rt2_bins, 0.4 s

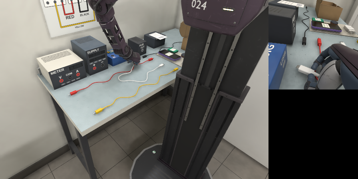R -179 -482 796, -25 -42 -87, -87 50 1, 3, tips 15 27 90, 16 48 92, 6 38 54, -8 36 48, -18 35 43. Base. Camera 528 128 1322, -60 -50 -62, -65 76 2

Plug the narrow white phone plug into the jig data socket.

0 119 131 129 130 127 193 255 128 128 128 128 128 128 128 128 129 128 128 128 128 128 128 128 128 128
